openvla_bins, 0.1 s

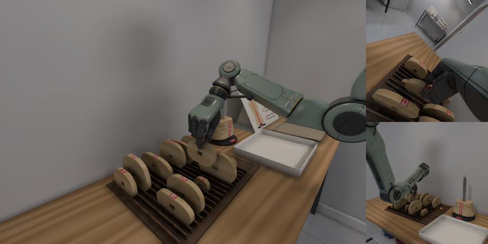R 69 73 579, -9 93 36, -71 19 -68, 1, tips 19 42 148, 21 72 150, 8 53 77, -13 50 68. Camera 416, -2 -95 -31

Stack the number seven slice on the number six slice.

124 119 133 126 127 142 0 128 128 128 128 128 128 128 128 128 128 128 128
